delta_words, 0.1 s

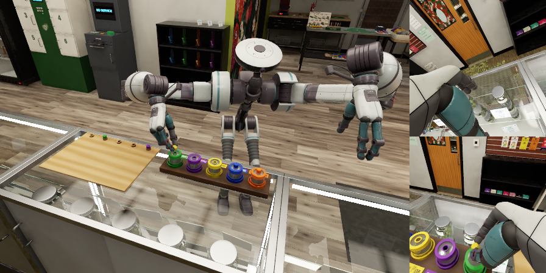R -117 552 794, 43 89 -14, -34 2 -94, 3, tips 21 43 153, 24 75 155, 9 56 79. L 467 414 634, 0 100 0, -1 0 100, 119, tips 21 14 152, 30 -130 154, 6 -130 154. Base. Camera 678, 1 54 84, 100 -2 0

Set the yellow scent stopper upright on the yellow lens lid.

R right 34 down 1 near 10 tipnear 4 tipright 10 close 3t501506499i501494498m500500500 L right 0 B500500500
